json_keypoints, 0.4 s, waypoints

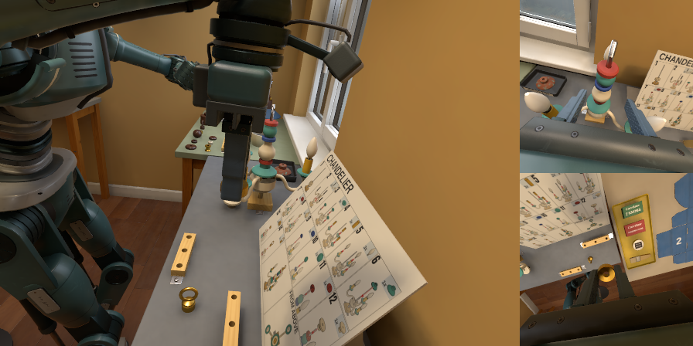R 367 -464 345, -1 0 -100, -32 -95 0, 29. L 506 31 263, 81 -20 -56, -24 -97 -1, 69. Base. Camera 307 -727 483, 29 86 -42, 96 -26 12
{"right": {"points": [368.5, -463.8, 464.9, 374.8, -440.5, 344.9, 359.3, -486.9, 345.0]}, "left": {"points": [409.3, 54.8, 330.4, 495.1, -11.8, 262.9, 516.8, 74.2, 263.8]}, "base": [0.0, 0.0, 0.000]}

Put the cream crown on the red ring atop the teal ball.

{"right": {"points": [368.9, -463.9, 464.9, 370.6, -454.3, 344.8, 364.3, -473.3, 344.9]}, "left": {"points": [377.4, 40.9, 166.7, 463.6, -26.1, 100.0, 485.2, 60.0, 100.5]}, "base": [0.1, 0.0, 0.000]}
